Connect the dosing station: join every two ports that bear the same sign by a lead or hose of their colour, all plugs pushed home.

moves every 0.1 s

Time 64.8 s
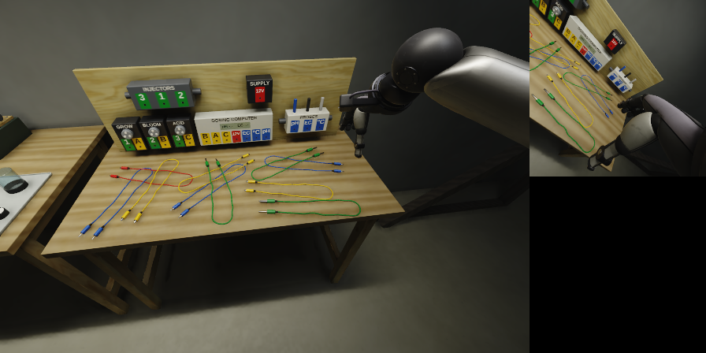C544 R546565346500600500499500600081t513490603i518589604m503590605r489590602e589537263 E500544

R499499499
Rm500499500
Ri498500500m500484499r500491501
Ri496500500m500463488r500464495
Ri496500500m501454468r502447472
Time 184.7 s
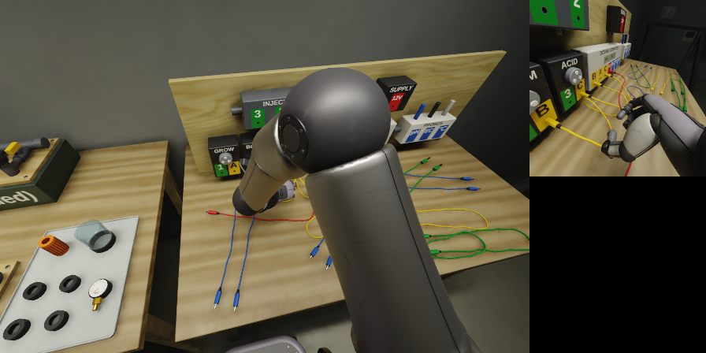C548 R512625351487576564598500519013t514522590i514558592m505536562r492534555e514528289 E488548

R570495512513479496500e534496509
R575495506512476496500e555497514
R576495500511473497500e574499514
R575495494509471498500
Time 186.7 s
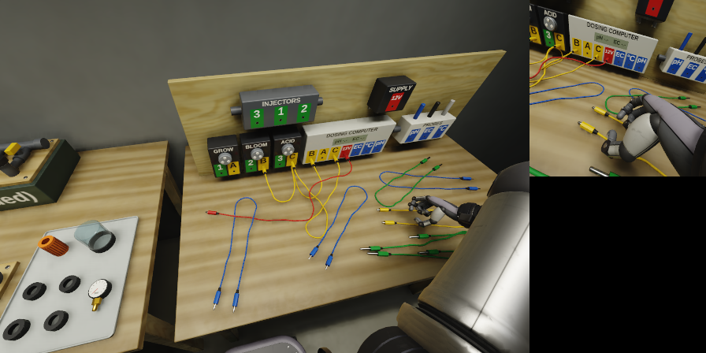C548 R609639335444583502502500600013t514522590i514558592m505536562r492534555e585555290 E488548

hold
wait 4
R498498500
hold
hold
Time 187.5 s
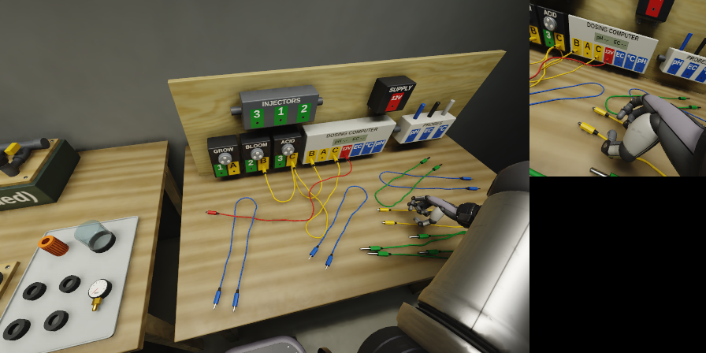C548 R609639336444583502503499600013t514522590i514558592m505536562r492534555e585554290 E488548

hold
R489507500499500500500
R478514500e497498502
R472519500
R474519500500499499500
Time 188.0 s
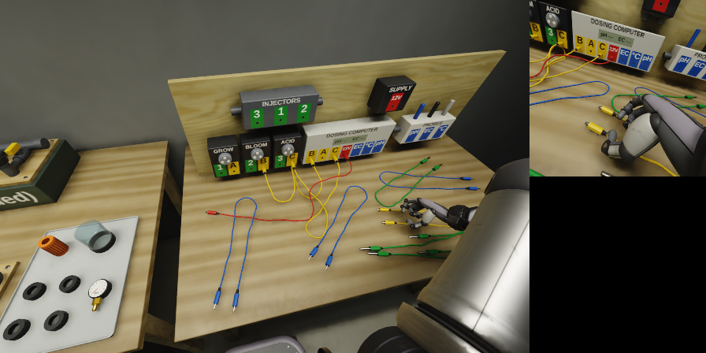C548 R603643336444583501503500600013t514522590i514558592m505536562r492534555e584554291 E488548

R481518499
R488518499
R493516500
R497514499
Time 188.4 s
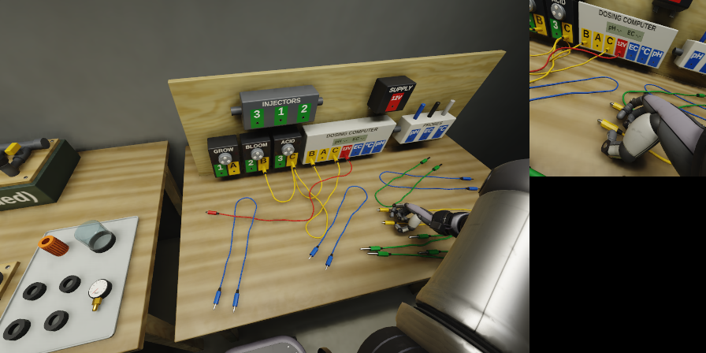C548 R599649335444583501502500600013t514522590i514558592m505536562r492534555e584556292 E488548

R499509500
hold
hold
Rt501504501i501496500
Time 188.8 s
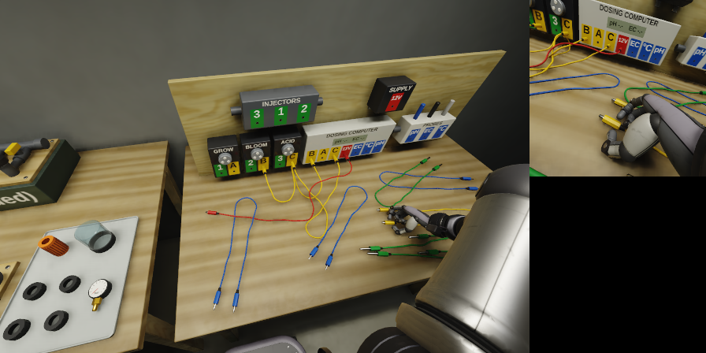C548 R598652336444583501502500600013t514522590i514558592m505536562r492534555e585558292 E488548

R499499499i501495500
Rt501504500i501495500
Ri500495500
Ri500495500
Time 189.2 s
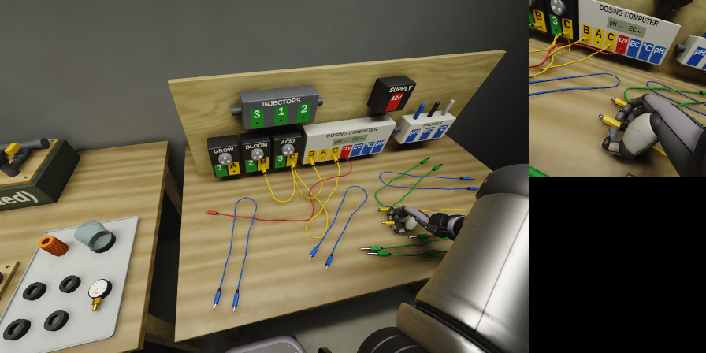C548 R598652335444583501502500600006t515526590i515552592m505536562r492534555e585558292 E488548

Rt500502500i500495500
Rt500502500i501495500
Rt500498500i500499499
Rt500502498i501496497
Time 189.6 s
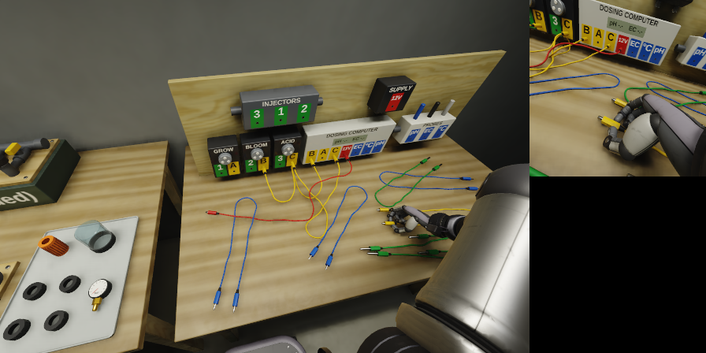C548 R598652335444583501502500600003t515526591i515548592m505536562r492534555e585558292 E488548

Rt500507496i501493495m500500497r500500498
Rt501510495i502492495
Ri502491496r500500497
Rt501509497m500500497
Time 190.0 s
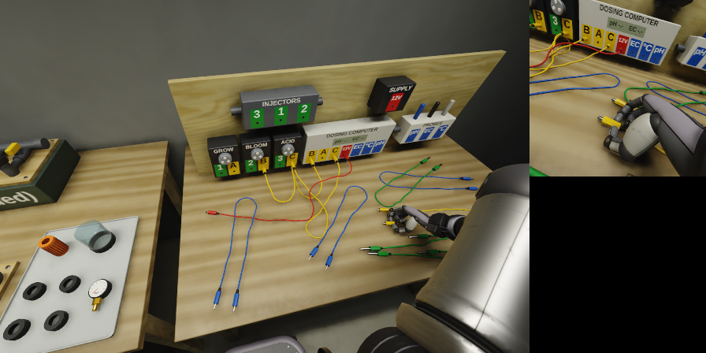C548 R598652335444583501502500600002t515527589i517547591m505536559r492534553e585558292 E488548

R499497500r500500498
R499495500t501509496m501500497r500500498
R499493500m501500497r500500498
R499493500
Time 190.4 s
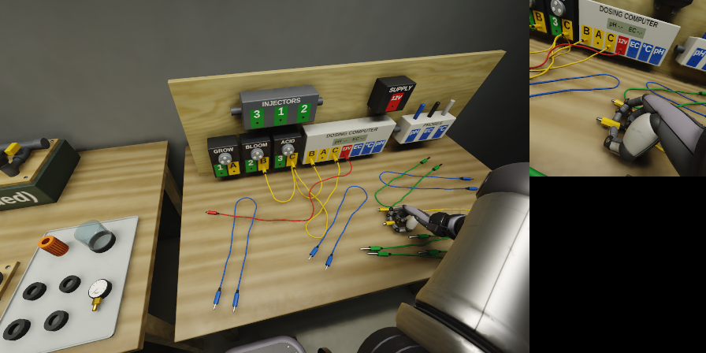C548 R598651335444583501502500600002t514527590i518547592m506536556r492534550e584557292 E488548

Rm500500498r500501498
R499497499
hold
Rm500501499r500501499
hold
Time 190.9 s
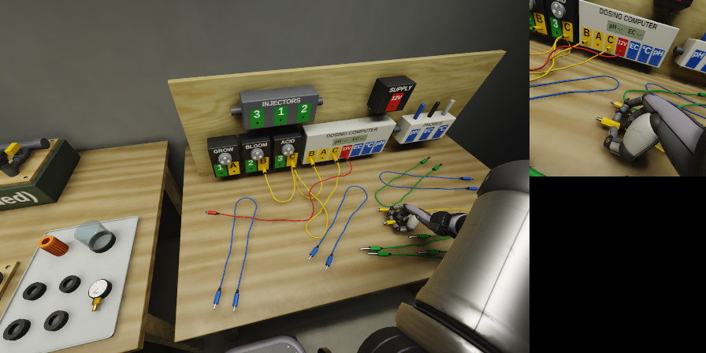C548 R598650335444583501502500600002t514527590i518547592m506537553r492535548e584556292 E488548

hold
R499489500t502512494i500489493r500501499
R499478500t503519489i501483488m500500501r500501500
R499466502500500502500t503522486i503480484
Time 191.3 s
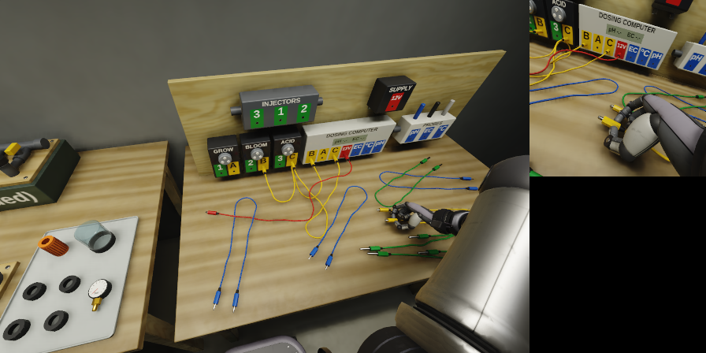C548 R598646335444583501502500600002t514528590i515547592m506537553r491536547e583554292 E488548

R498459504500500504500t503523485i505479483m500501500e492478496
R498451507500500506500t503521487i505480485r500500499
R498444510500500508500t503517490i504483488m500500498
R498439511500500509500t502513494i503487492m500500498r500501498
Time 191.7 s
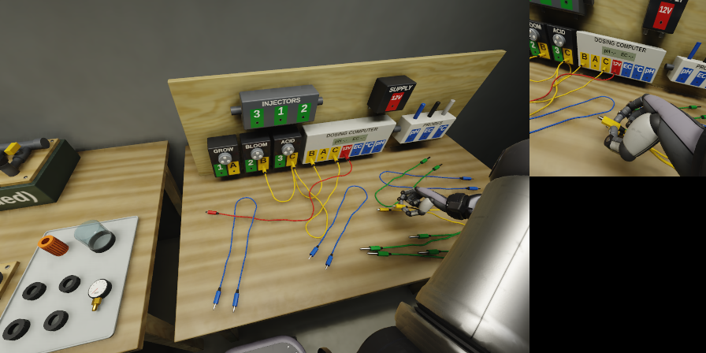C548 R598629338439579501502500600002t514528590i515547592m506538552r492536547e579546291 E488548

R498437512500500510500t501511495i502488493m500500499r500500499
R497437512500500510500t501511494
R497438512501500510500m500500501r500500501e494481491
R497442511501500509500e496484490
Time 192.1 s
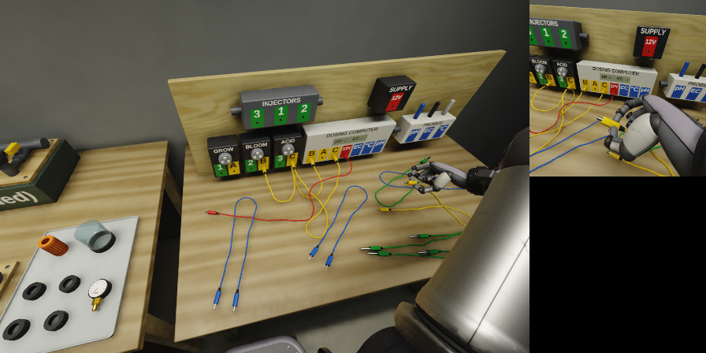C548 R597608342430571501502500600002t514528591i517547592m506538552r491537546e575538289 E488548

R498448509500500508500t502513493i501488492
R499464506500500506500t502514492i501487491
hold
Rt502514493
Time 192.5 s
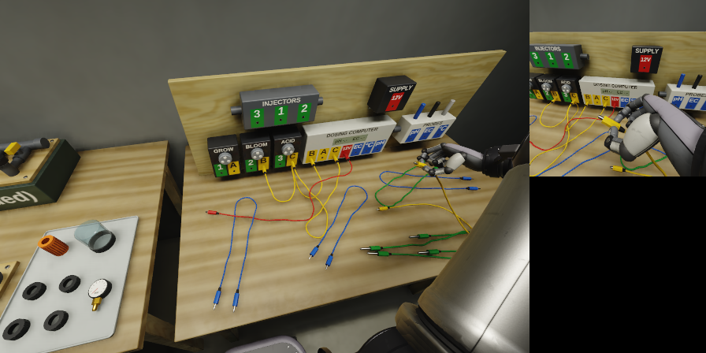C548 R597597345426567501502501600002t514528590i515547592m506538552r491537547e574535287 E488548

hold
hold
hold
B500504500
B502514501
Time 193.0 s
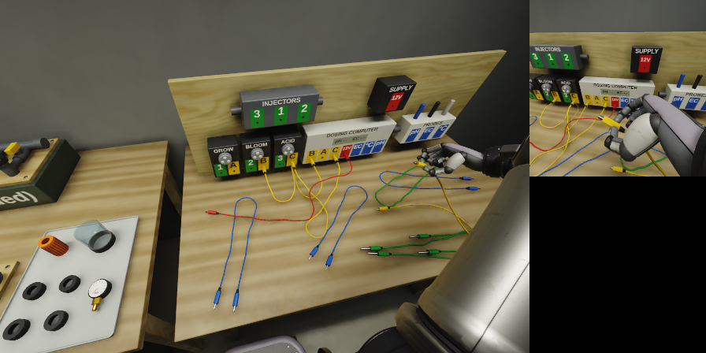C548 R597597345425567501502500600002t514528590i515547592m506538552r491537547e574535287 E488548

B503523501
B503524501
hold
hold
